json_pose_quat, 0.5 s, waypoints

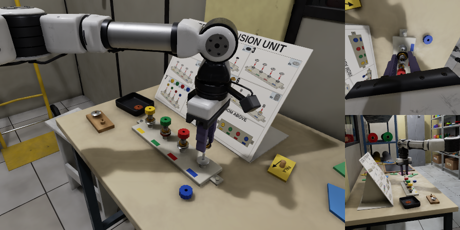R 800 -68 86, 0 0 -100, -95 -32 0, 29. Camera 478 -342 417, 54 65 -54, 78 -62 3
{"arm": {"position": [0.800, -0.068, 0.086], "rotation": [0.001, 0.811, -0.585, 0.000], "gripper": 0.029}}

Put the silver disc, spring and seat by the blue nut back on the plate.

{"arm": {"position": [0.800, -0.070, 0.076], "gripper": 0.025}}
